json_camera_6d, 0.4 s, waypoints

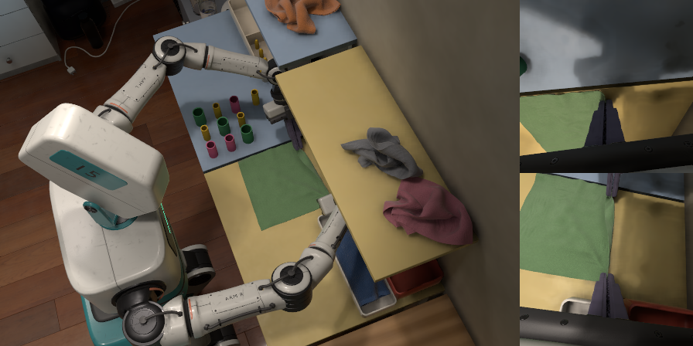R 210 77 1636, -7 8 99, 92 -38 10, 2. L 116 -87 1729, 26 76 59, 91 -40 12, 2. Base. Camera 1515, -9 -47 -88
{"right": {"position": [0.210, 0.077, 1.636], "rotation": [-0.385, -0.922, 0.042, 0.920, -0.380, 0.097], "gripper": 0.002}, "left": {"position": [0.116, -0.087, 1.729], "rotation": [-0.330, -0.506, 0.797, 0.907, -0.405, 0.119], "gripper": 0.002}, "base": [0.000, 0.000, 0.000]}

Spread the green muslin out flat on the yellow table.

{"right": {"position": [0.212, 0.076, 1.637], "rotation": [-0.383, -0.923, 0.045, 0.921, -0.378, 0.098], "gripper": 0.005}, "left": {"position": [0.116, -0.087, 1.729], "rotation": [-0.330, -0.507, 0.796, 0.906, -0.405, 0.118], "gripper": 0.000}, "base": [0.000, 0.000, 0.001]}
